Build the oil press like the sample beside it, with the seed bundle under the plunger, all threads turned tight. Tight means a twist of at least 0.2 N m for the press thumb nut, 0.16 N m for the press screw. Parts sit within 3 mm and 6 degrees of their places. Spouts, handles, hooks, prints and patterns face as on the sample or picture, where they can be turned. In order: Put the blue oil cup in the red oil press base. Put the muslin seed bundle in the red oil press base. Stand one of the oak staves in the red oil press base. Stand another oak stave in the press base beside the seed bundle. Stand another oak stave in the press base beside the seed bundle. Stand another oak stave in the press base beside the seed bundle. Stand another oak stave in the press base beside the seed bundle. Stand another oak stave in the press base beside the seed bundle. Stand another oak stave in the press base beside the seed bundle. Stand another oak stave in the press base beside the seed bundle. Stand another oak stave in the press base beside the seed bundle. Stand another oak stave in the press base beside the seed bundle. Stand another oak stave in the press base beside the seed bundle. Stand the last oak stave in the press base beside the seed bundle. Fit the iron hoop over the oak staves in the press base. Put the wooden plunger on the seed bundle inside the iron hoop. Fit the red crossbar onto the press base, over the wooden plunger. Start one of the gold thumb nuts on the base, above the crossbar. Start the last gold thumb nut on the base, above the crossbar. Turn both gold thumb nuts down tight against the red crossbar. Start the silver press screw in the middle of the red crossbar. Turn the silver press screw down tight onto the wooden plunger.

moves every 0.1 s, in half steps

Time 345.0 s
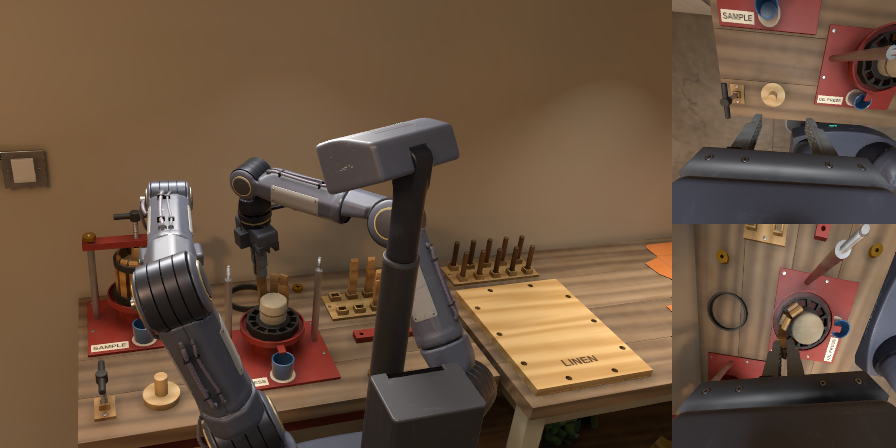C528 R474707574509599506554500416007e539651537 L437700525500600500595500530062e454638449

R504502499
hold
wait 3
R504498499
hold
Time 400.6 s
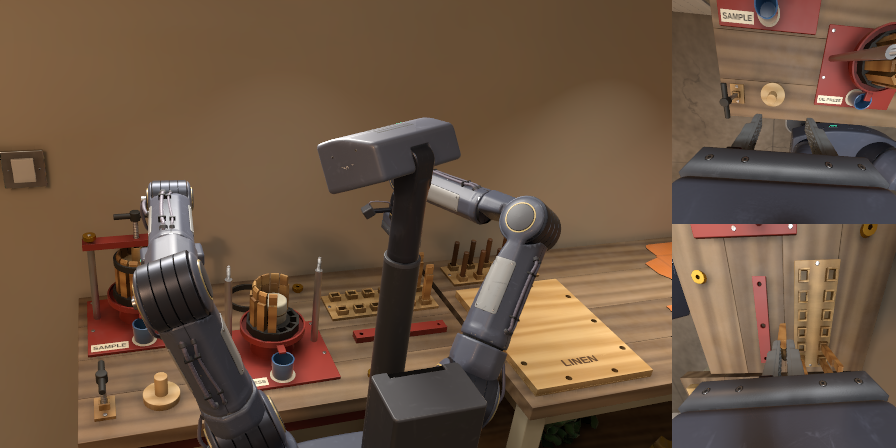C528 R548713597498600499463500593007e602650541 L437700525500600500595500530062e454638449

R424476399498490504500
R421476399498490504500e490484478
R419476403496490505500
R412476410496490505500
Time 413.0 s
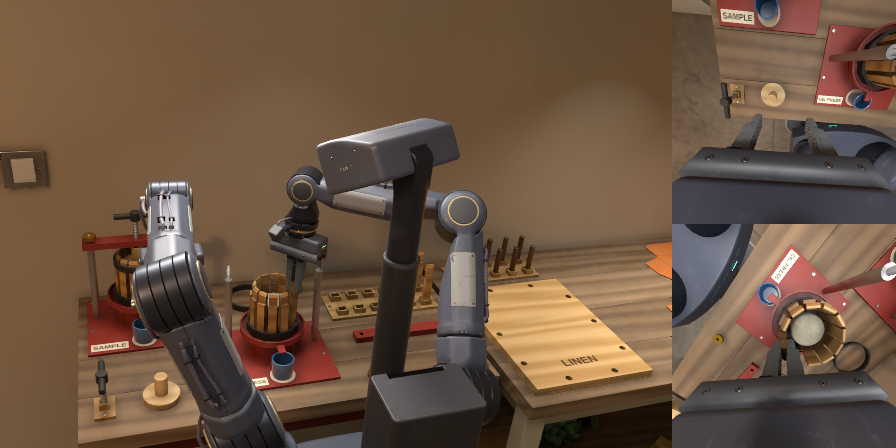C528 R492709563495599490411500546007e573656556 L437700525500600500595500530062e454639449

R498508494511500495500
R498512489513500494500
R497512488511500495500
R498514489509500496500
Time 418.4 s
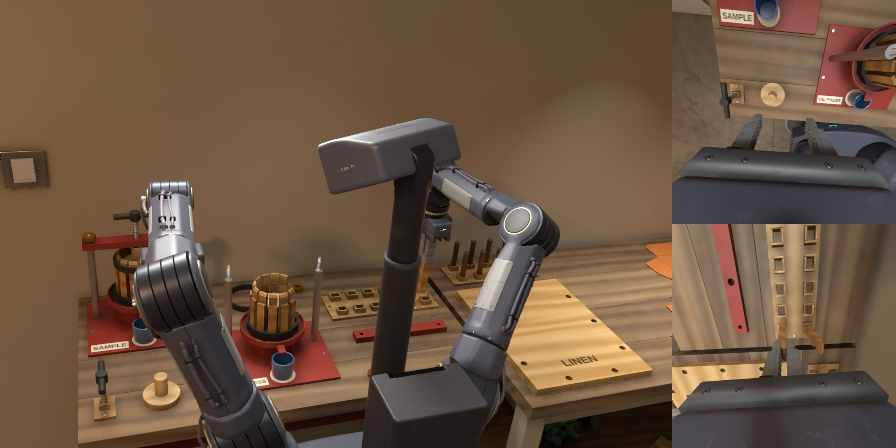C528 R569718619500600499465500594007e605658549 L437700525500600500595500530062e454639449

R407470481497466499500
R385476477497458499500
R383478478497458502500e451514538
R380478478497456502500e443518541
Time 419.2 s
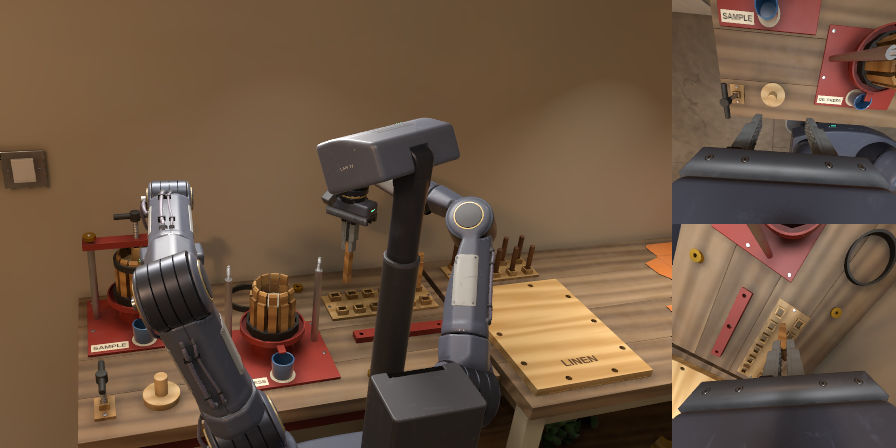C528 R519708608501600494416504554007e580663562 L437700526500600500595500530062e454638449

R398476436495456503500
R411478420496456505500
R430480405496456505500
R444478393496456505500
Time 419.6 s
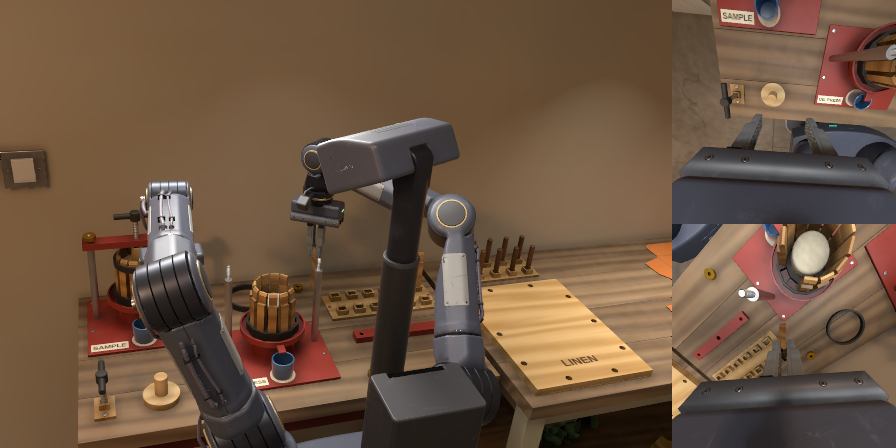C528 R501703590500600491403502523007e570661561 L437700525500600500595500530062e455638449

R452478387496456505500e488488489
R462488398495462503500
R470502417497470502500
R482518445498482501500
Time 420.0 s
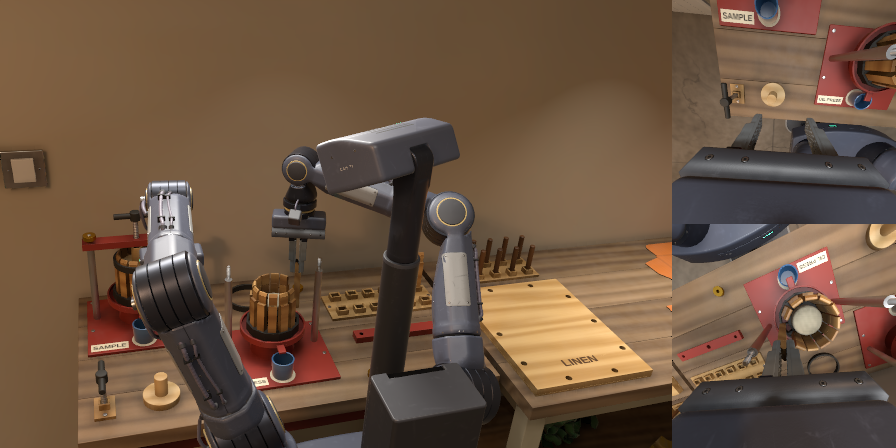C528 R493702571501599490400501498007e567659559 L437700525500600500595500530062e454638449

R494532473
R499530491
R502516499498500501500
hold
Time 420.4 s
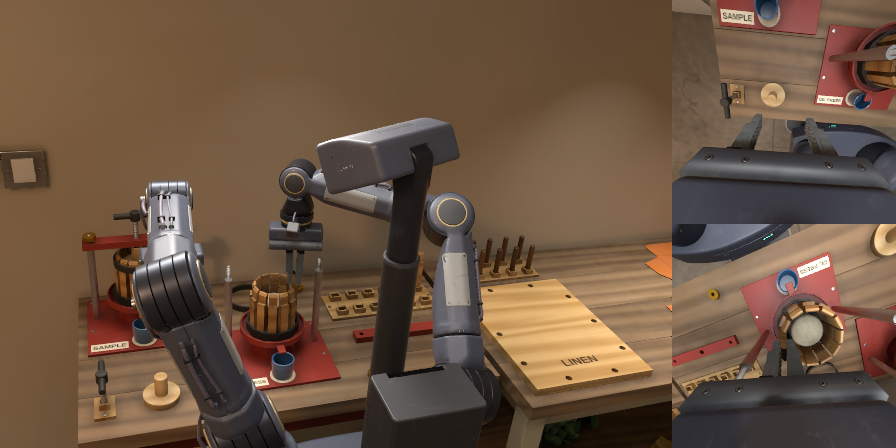C528 R492707568501599489400500495007e568660559 L437700525500600500595500530062e454638449

hold
hold
R502504499
R502508499503500501500
R501506502
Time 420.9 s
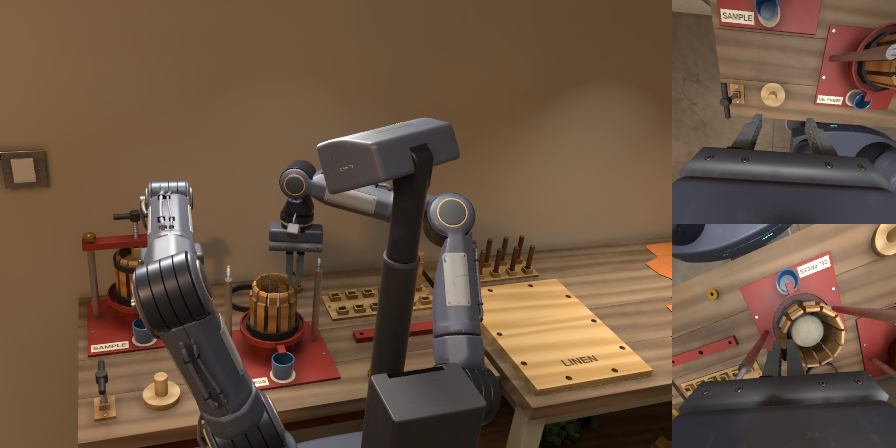C528 R492709568501599489400500495007e568660560 L437700525500600500595500530062e454638449

R502502503
R501500504
R501500504
R502504499506500501500
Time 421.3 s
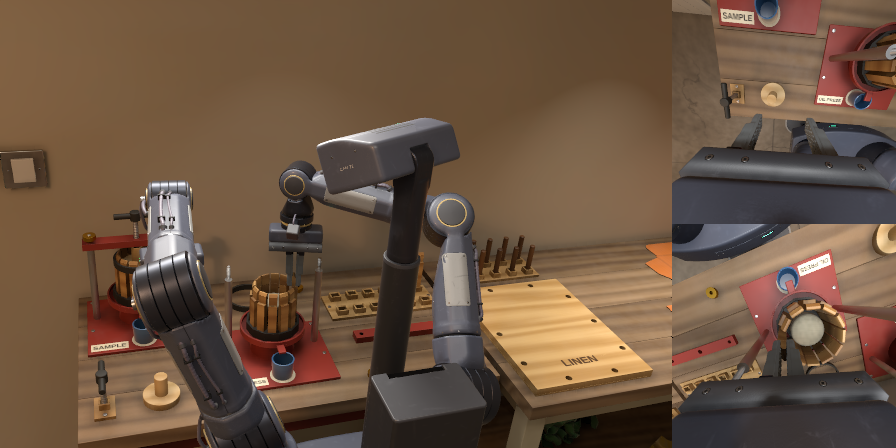C528 R492709569501599489400500495007e568660560 L437700525500600500595500530062e454638449

R503508493513500501500
R502514489513500501500
R502514489511500502500
R502514489510500500500
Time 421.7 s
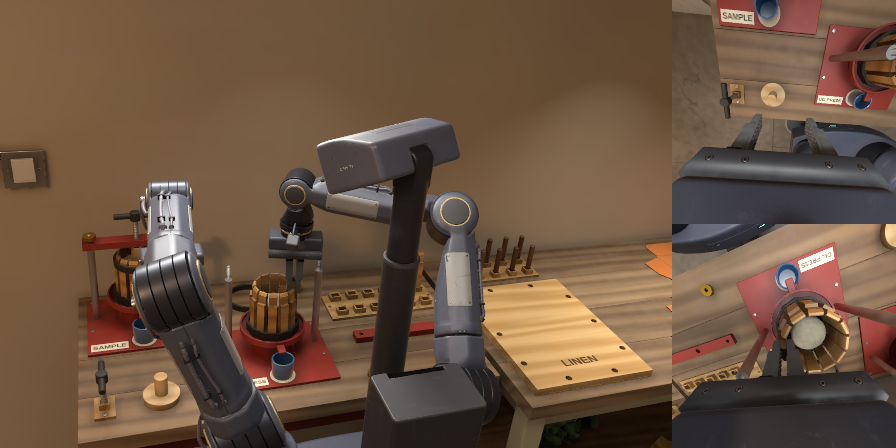C528 R492712567500600497400500495007e569658558 L437700525500600500595500530062e454638449

R503512491507500500500
R503508493
hold
hold
R501498497500500500510
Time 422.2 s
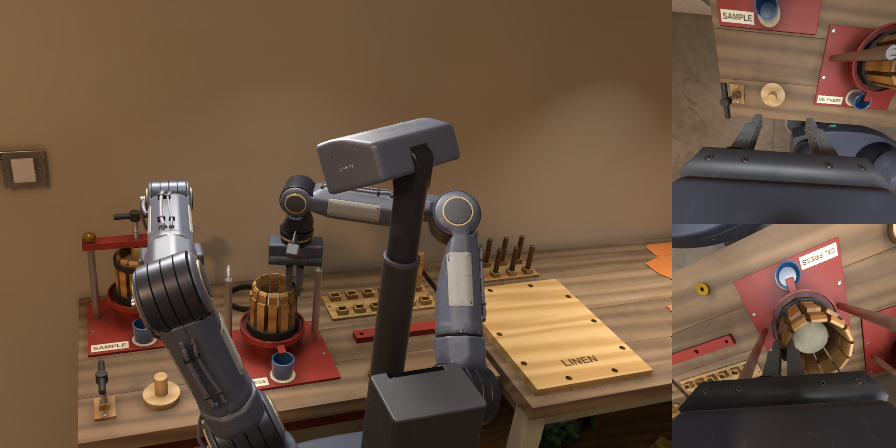C528 R492713566500600501400500495007e570657557 L437700525500600500595500530062e454638449

hold
hold
hold
hold
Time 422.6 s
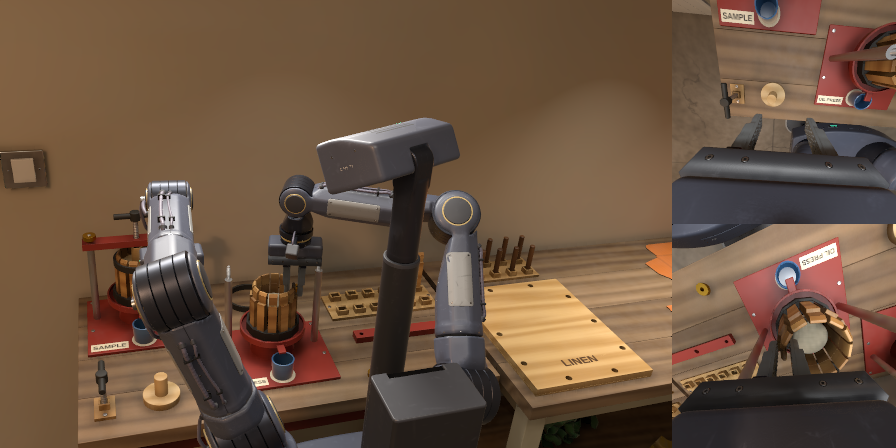C528 R492713566500600501400500495017e570657557 L437700525500600500595500530062e454638449

hold
R502496499
R503478498
R503456498
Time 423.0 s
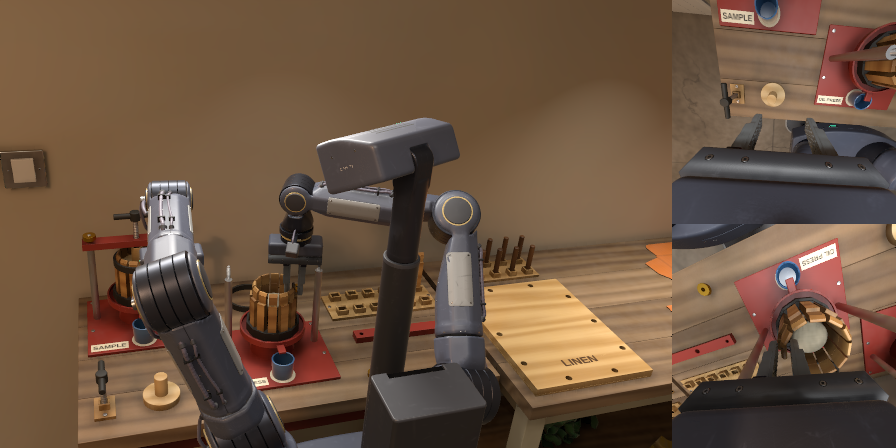C528 R492712566500600501400500495017e570657557 L437700525500600500595500530062e454638449

R503432501
R508418504500502500500
R523416516500506500500
R543426534500514500507
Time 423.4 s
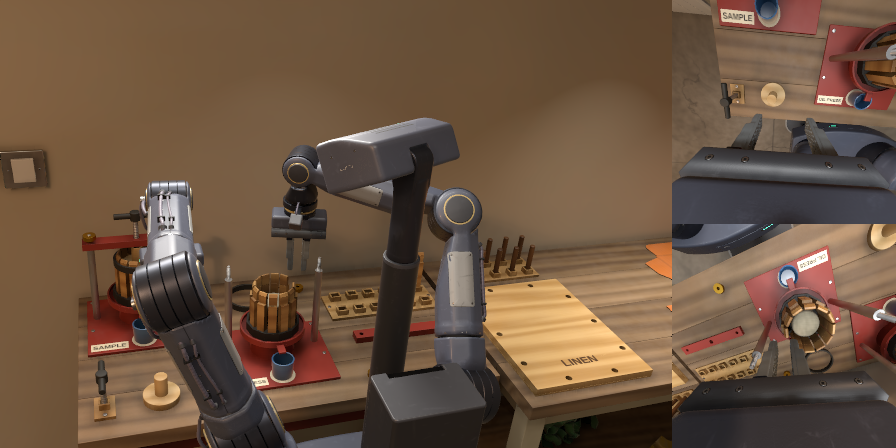C528 R494695568500600501400500497017e569654553 L437700525500600500595500530062e454638449

R568450557500528500500e535494495
R588474576500540500500
R598498583500546500500
R597512582500546500500
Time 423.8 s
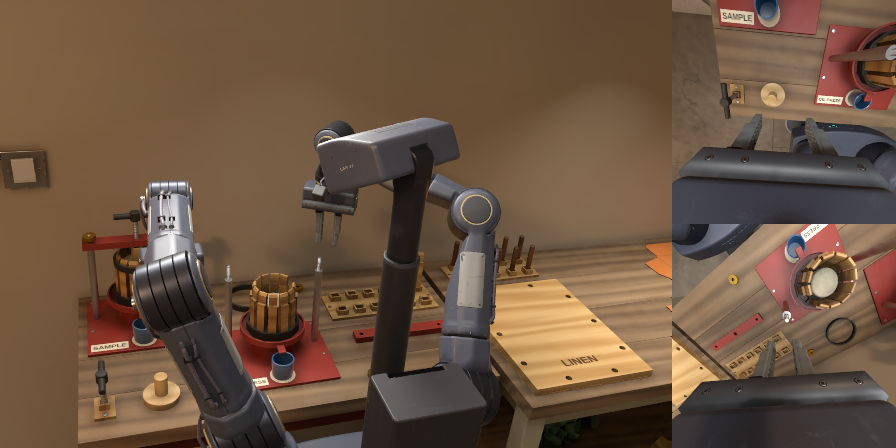C528 R511689583500600500403500523024e579652552 L437700526500600500595500530062e454638449

R597526582500548500500
R596536580500548500500
R593542579500546500500
R592544578502546499500e536518510
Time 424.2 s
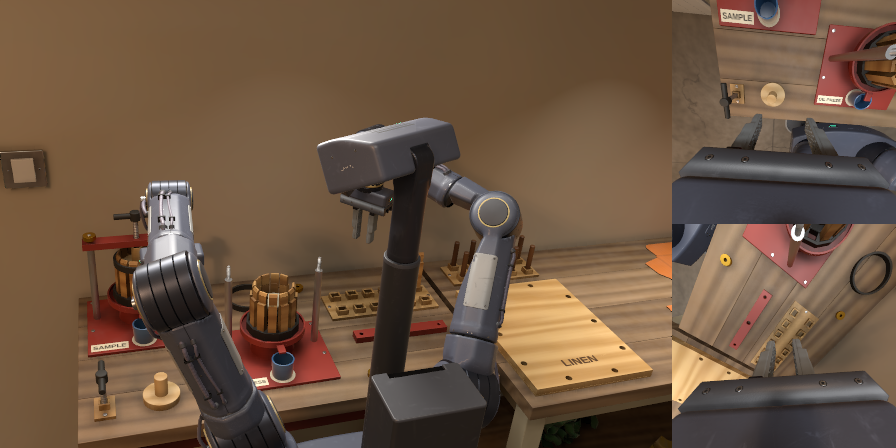C528 R532696601499600500417500556024e590654551 L437700525500600500595500530062e454638449

R591546576502546499500
R592548578500548500500
R589544577500546500500
R589544577502546499500
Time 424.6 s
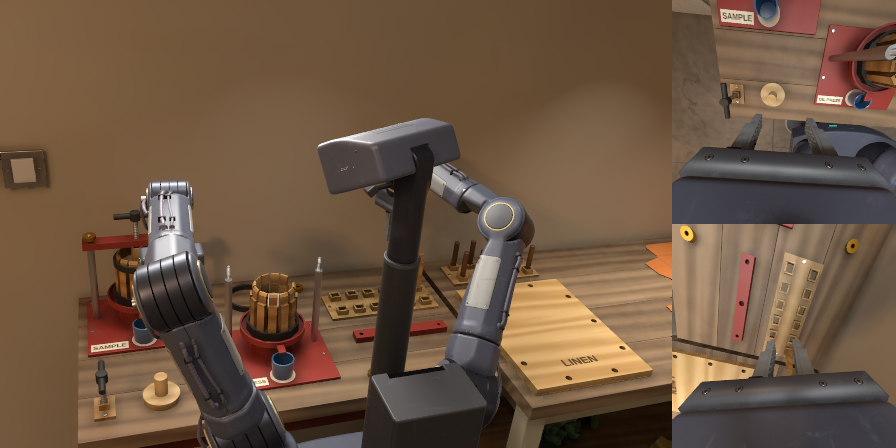C528 R551707618500600500442500581024e596659554 L437700525500600500595500530062e454639449

R587544574502546499500
R581544568500542500500
R556552547500528500500
R527558522502512499500
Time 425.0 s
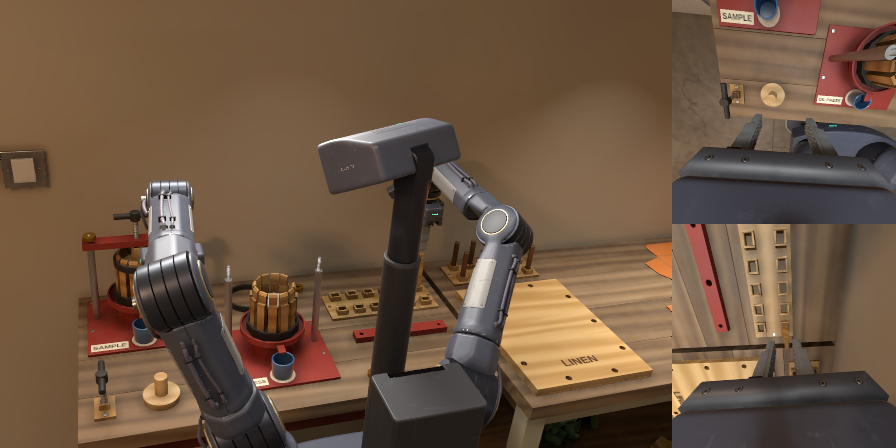C528 R568717633499600499468501595024e597666561 L437700526500600500595500530062e454639449

R509552506502504499500
R502542499e516514506
R498524497e511510505
hold
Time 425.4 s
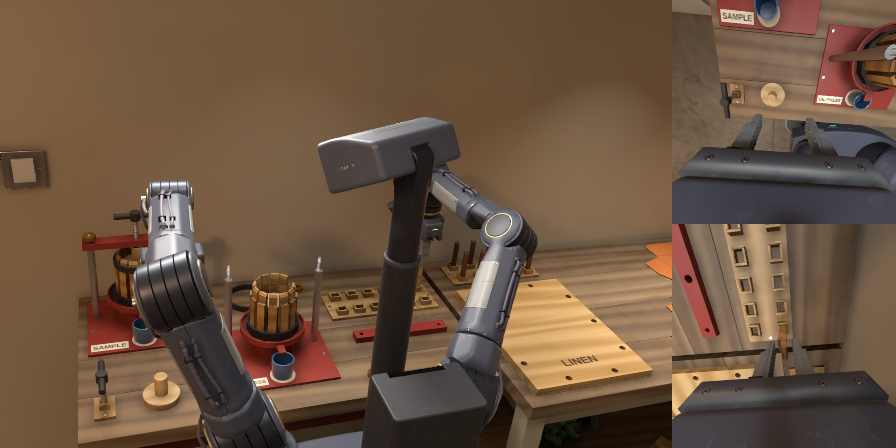C528 R569727634500600500470500595024e600668562 L437700526500600500595500530062e455638449

hold
hold
R501498497500500500476
hold
hold
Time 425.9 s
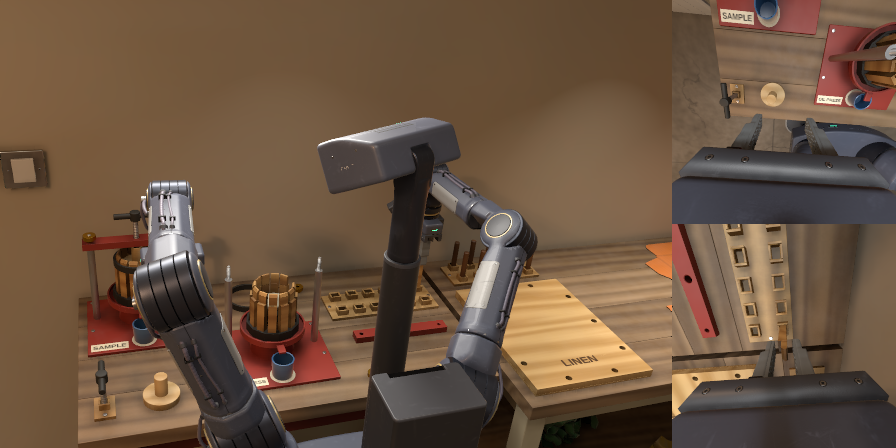C528 R569727633500600500470500595024e600668562 L437700526500600500595500530062e454638449

hold
hold
hold
R499494498
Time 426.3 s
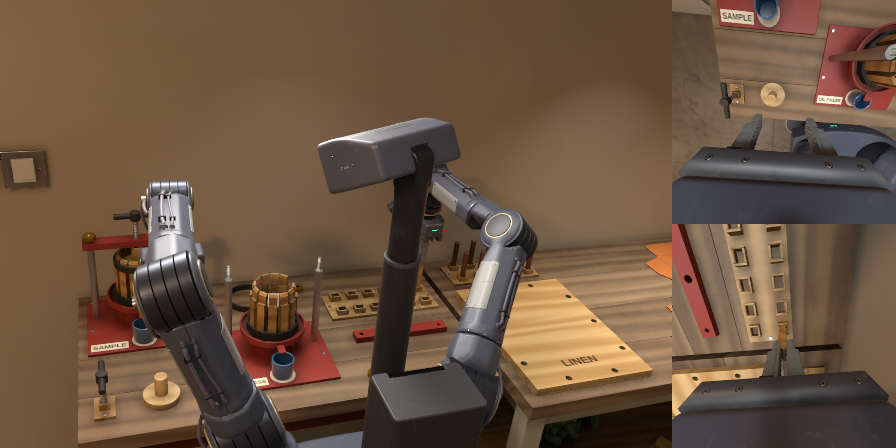C528 R569727633500600500470500595007e600668562 L437700526500600500595500530062e454638449

R499478498
R498460497500498500500
R481450486500488500500
R460450474500476500500
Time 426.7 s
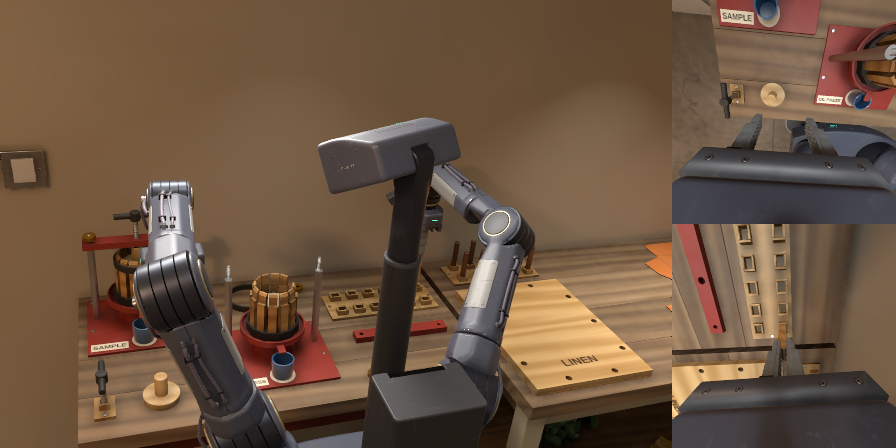C528 R566719632500600500464500593007e598667561 L437700526500600500595500530062e454638449

R431458455500458500500
R409468441500444500500
R397470435500436500500
R399472433500436500500
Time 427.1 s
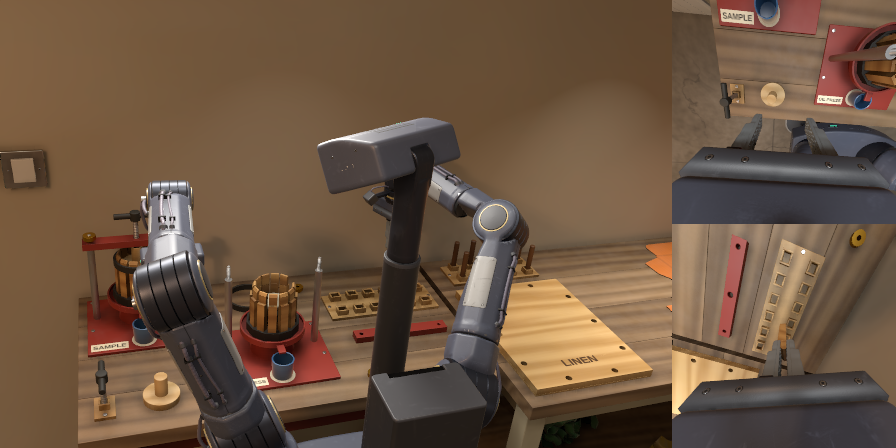C528 R547711620501600500429500571007e594661558 L437700525500600500595500530062e454638449

R399472433500436500500e474492501
R396472433499434503500
R400472432498436501500
R404472430500436500500
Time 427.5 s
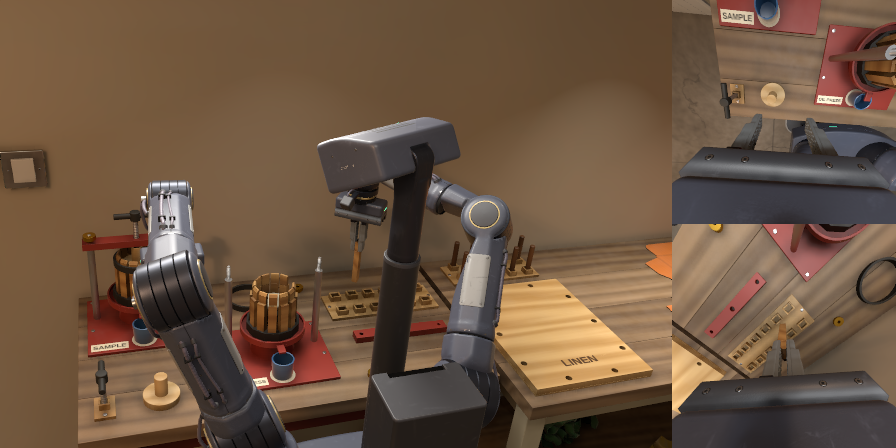C528 R524706605500600500404500529007e587659558 L437700526500600500595500530062e454638449

R406472426500436500500
R410472421498436501500
R418472416498436501500
R422472410501436502500e454500500
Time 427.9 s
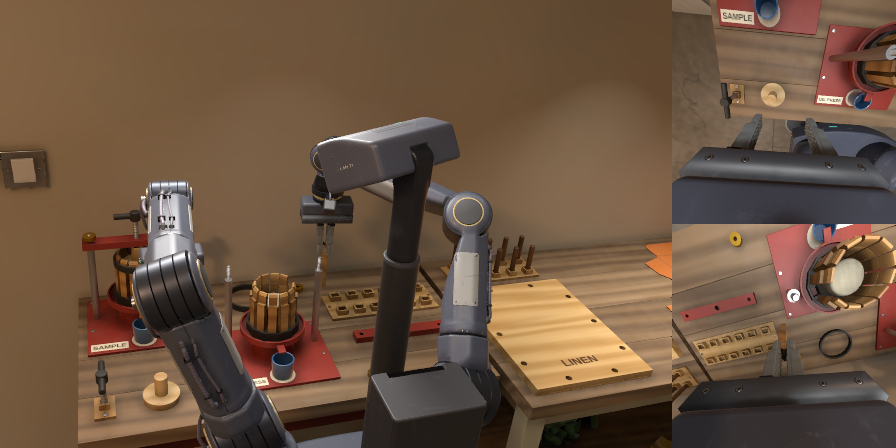C528 R507701591500600500401500486007e577658558 L437700525500600500595500530062e454638449

R426472410501438502500
R435480419498446501500
R451506439498462501500
R471536464500480500500
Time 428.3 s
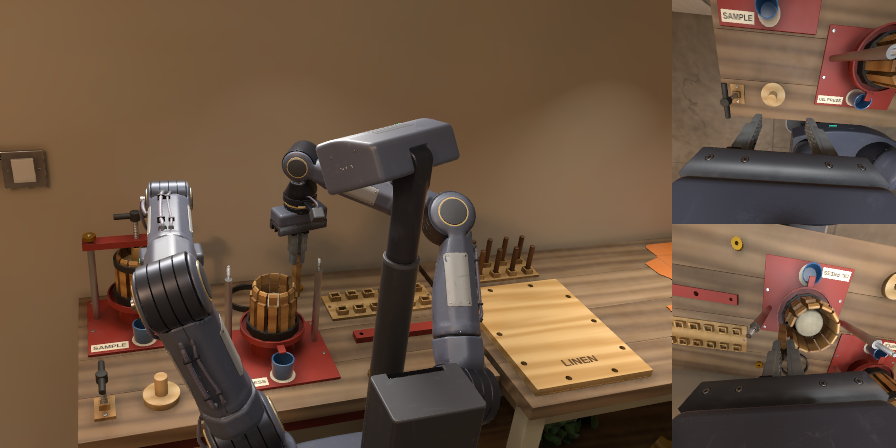C528 R492699573500600500415500447007e567658558 L437700525500600500596500530062e454639449

R488546482
R494544492
R499526498
R502508499
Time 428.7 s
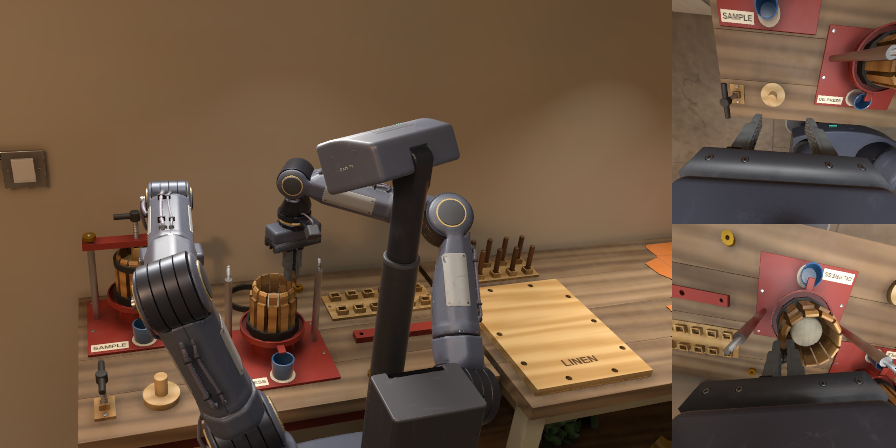C528 R490707571500600500416500446007e567660560 L437700525500600500595500530062e454639449

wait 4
R503498501
hold
hold
R503500498
hold
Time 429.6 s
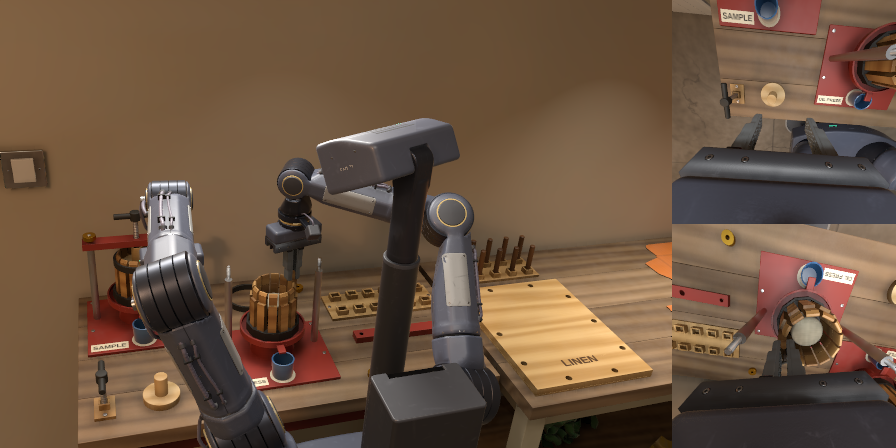C528 R491707572500600500416500446007e567660560 L437700525500600500595500530062e454639449

hold
R502504499
R502508499497500499500
R501508502496500498500
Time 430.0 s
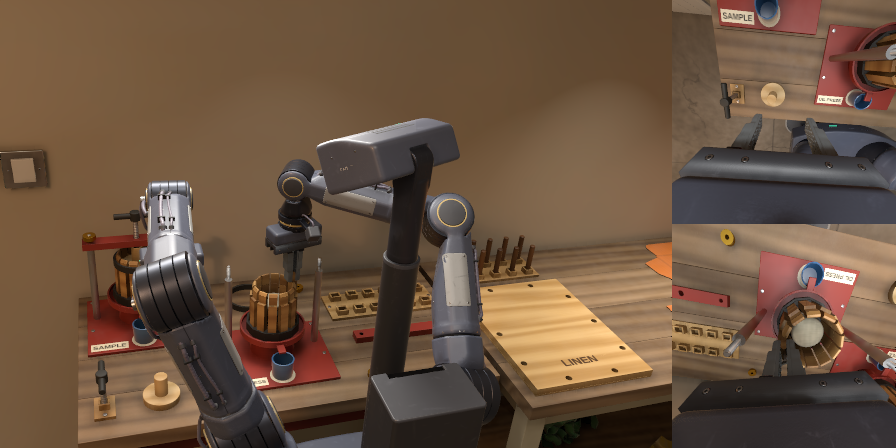C528 R491708571500600499416500446007e567660560 L437700525500600500595500530062e454639449

R499506503495500496500
R498504501
R498502501
R499498503
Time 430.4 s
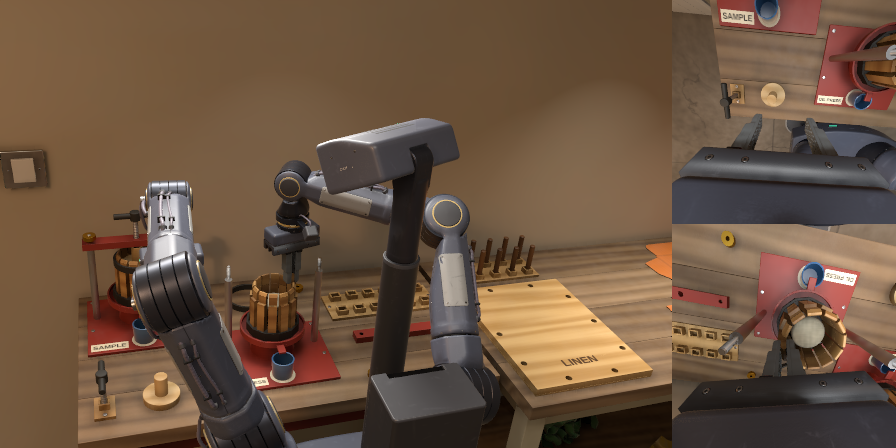C528 R490709572502600497416500446007e565662561 L437700525500600500595500530062e454639449

R499498503
R499500503
R499500503
R501502502505500504500
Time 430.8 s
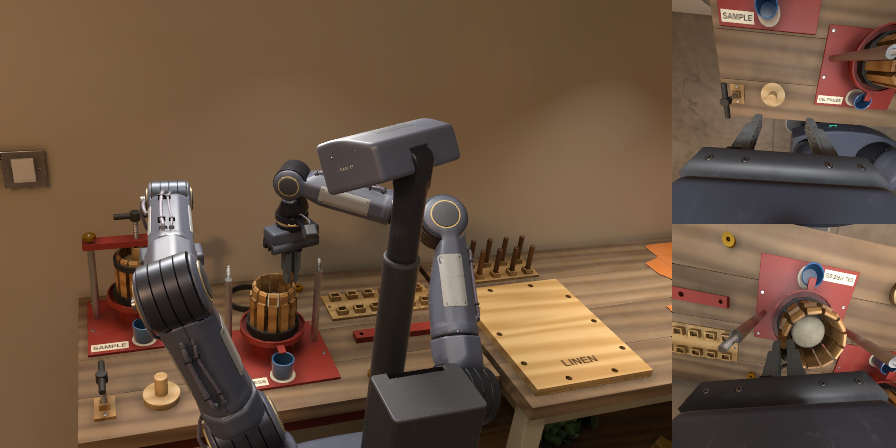C528 R490709573503600496416500446007e565662561 L437700525500600500595500530062e454639449

R503506498
R505510494505500504500
R507514493505500504500
R505516494504500502500
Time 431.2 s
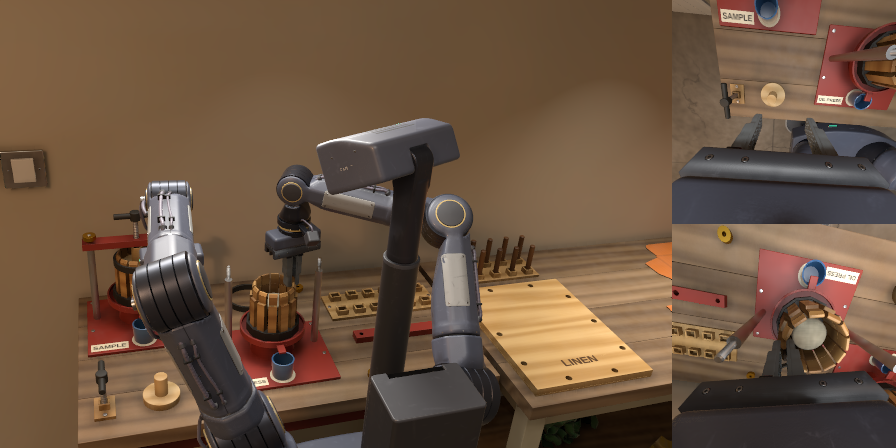C528 R491711572500600499416500446007e568661561 L437700525500600500595500530062e454639449

R504514495
R502508496
hold
hold
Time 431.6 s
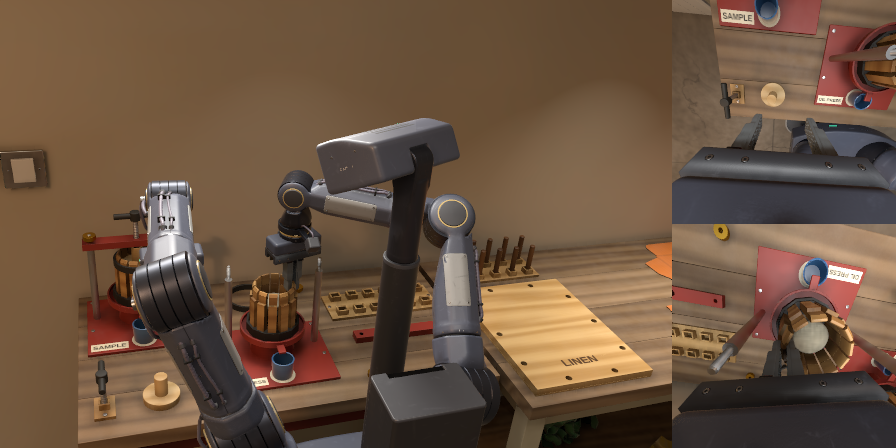C528 R491713572500600500416500446007e568661561 L437700525500600500595500530062e454639449

R503500498500500500510
hold
hold
hold
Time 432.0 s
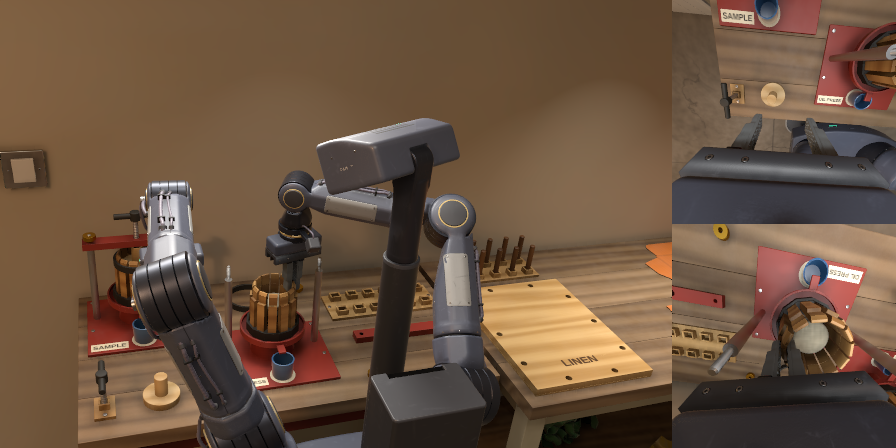C528 R491713572499600501416500446016e569661561 L437700525500600500595500530062e454639449

hold
hold
R501490497 L505496507500500500540
R501470497e496500501 L509490520500500500540
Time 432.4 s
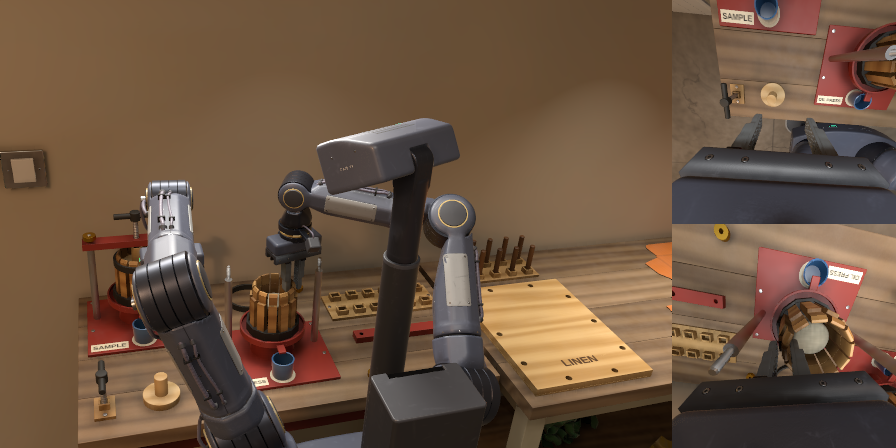C528 R491713571500600500416500446017e568661561 L437700526500600500596500530062e454639450

R503448501 L516478545500500500540
R509430506 L525466575501502502540
R522436519500510500533 L529460596501502502529
R542468539500530500500 L533456606502502499500
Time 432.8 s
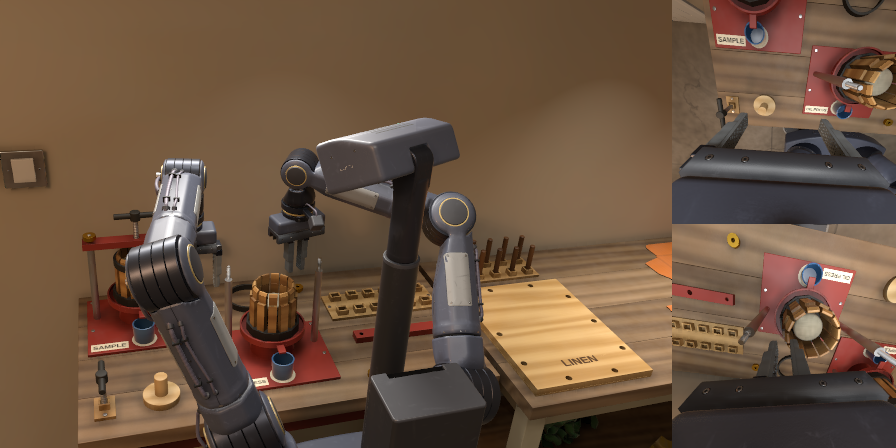C528 R492702572500600500415500447017e568659559 L441695538500600500596500529103e449638463

R562510559500554500500 L536460609
R574542566500570500500 L537472611500502500500
R584560559500578500500 L537492611
R593568543500580500500 L536514609501502502500
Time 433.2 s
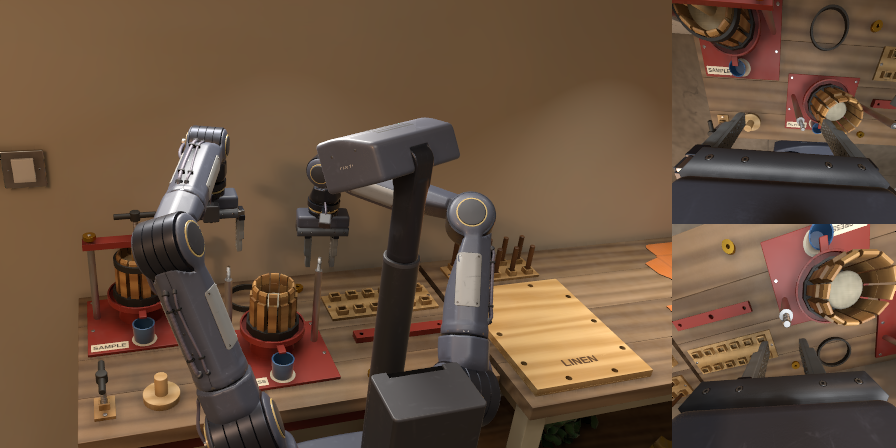C528 R505706585500600500401500487042e580658557 L448688562500600499596500528110e446642488

R599572524500582500500 L533536606503504501500
R603570505500582500500e574486464 L531556598
R605568494500582500500 L528570590502502499500
R607568490500582500500 L525578587500502500500
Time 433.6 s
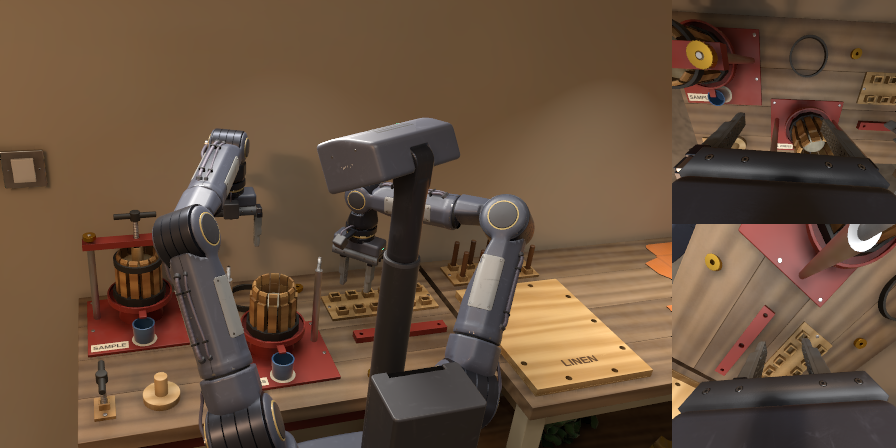C528 R527721590500600500411500546050e596654549 L455697585500600500597500526110e448651510

R603568488500580500500 L526582584501502502500
R599564488500578500500 L525582580503504501500
R591558488499570498500 L522588575
R564540490499550498500 L516588559
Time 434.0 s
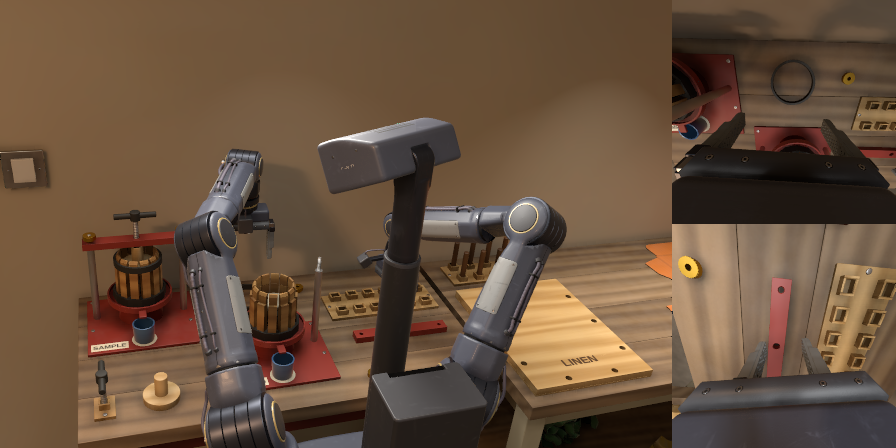C528 R551738587500600500458500591050e604649537 L461717605500600500597500524110e453663527

R537524494500530500500 L510590544e506554547
R515508497 L508586529e497546534
L504574517e496532522
L502558506
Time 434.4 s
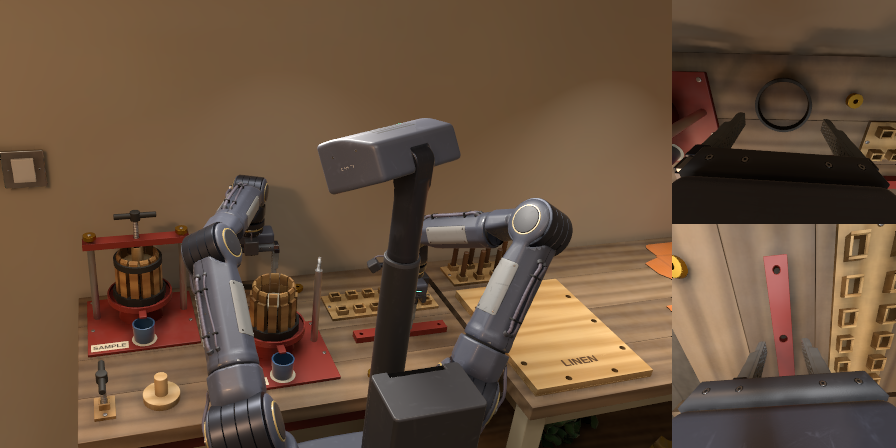C528 R556741587499600500471500596050e605649535 L464736612500600500597500524110e454672534

L500538500
L499514498
hold
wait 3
L498498497
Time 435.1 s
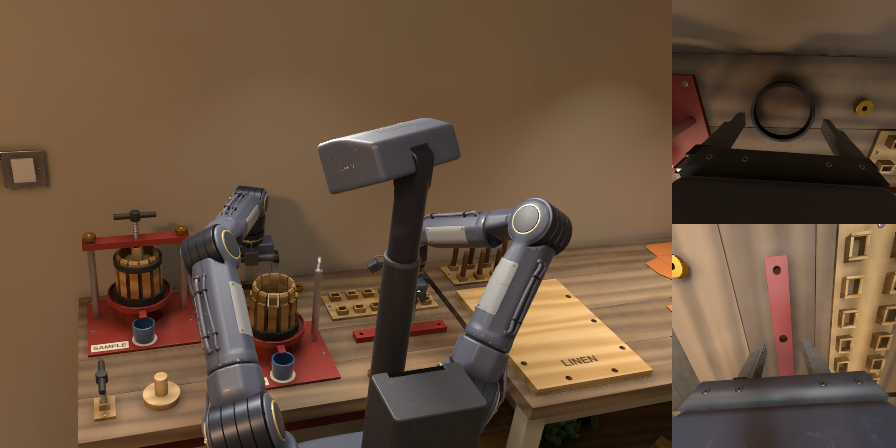C528 R556741587500600500471500596050e605649535 L464741613500600500597500524110e453673535

R498500497 L496498498
hold
hold
hold
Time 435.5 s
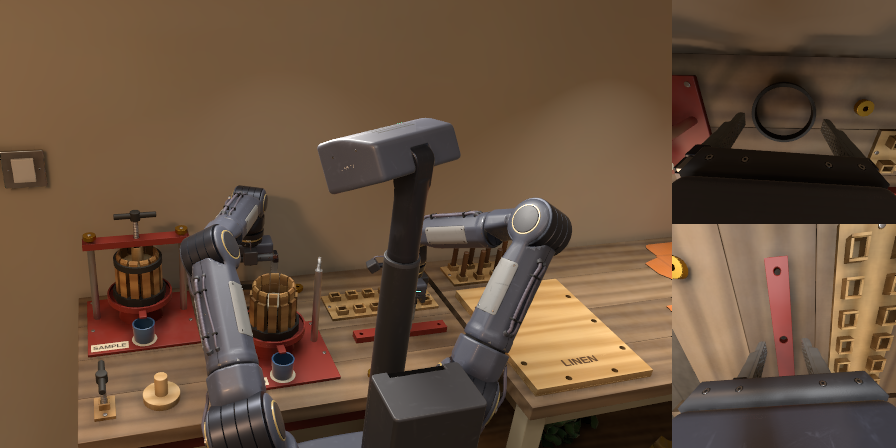C528 R556741587500600500471500596050e605649536 L463741613500600500597500524110e453673535

L501508497
L499520496
L499528496
L499528498
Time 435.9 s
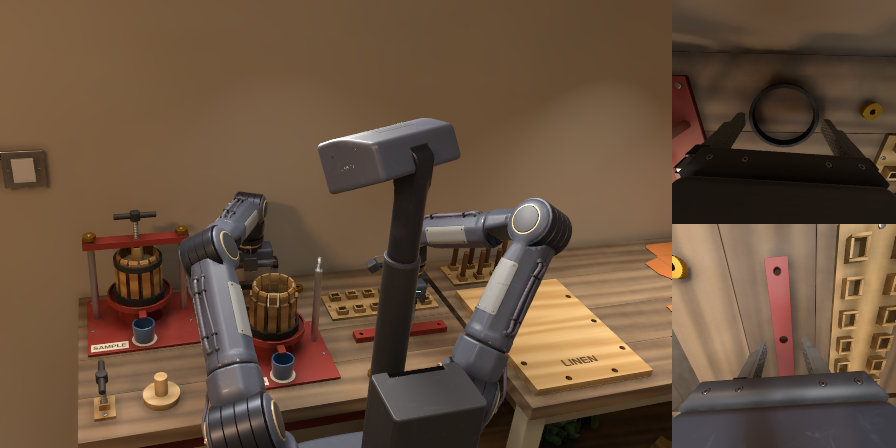C528 R556741587500600500470500596050e605649536 L463746612500600500597500524110e453674535

L499526498
L501522497500502500480
L501512497
L501504497
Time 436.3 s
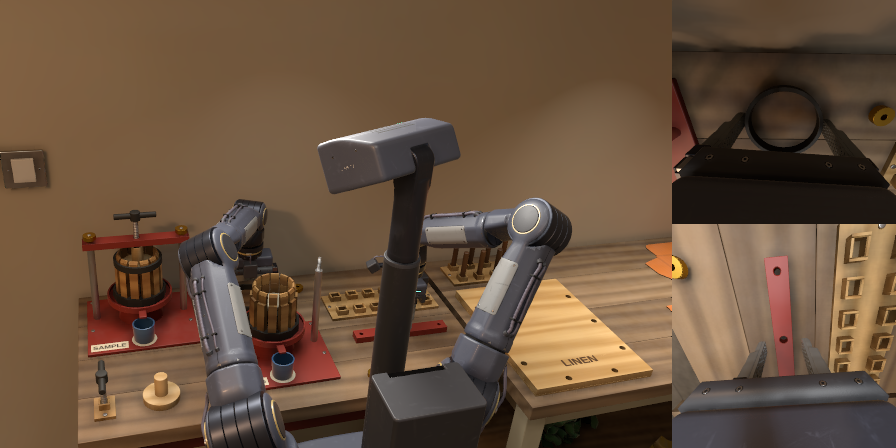C528 R556741587500600500471500596050e605649536 L463750613500600500597500523110e452676536

hold
hold
hold
L501494497
L501478497
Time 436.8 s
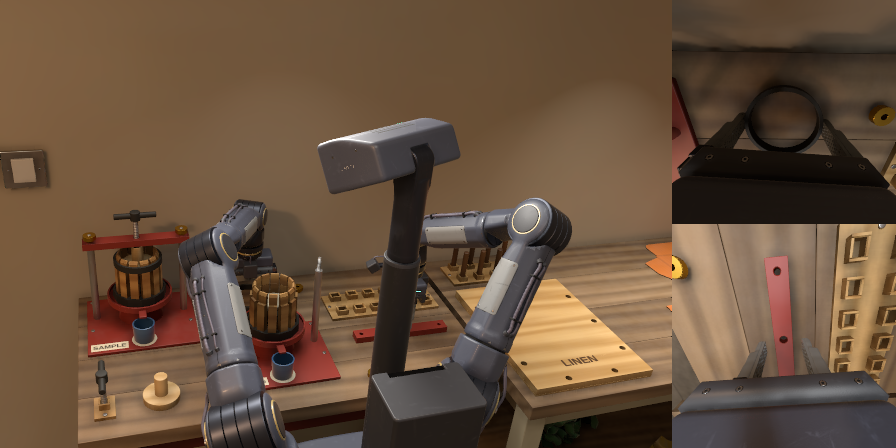C528 R556741587500600500471500596050e605649536 L463749612500600500597500523105e452676536

L499454496
L503430491
L506414484
L509402474
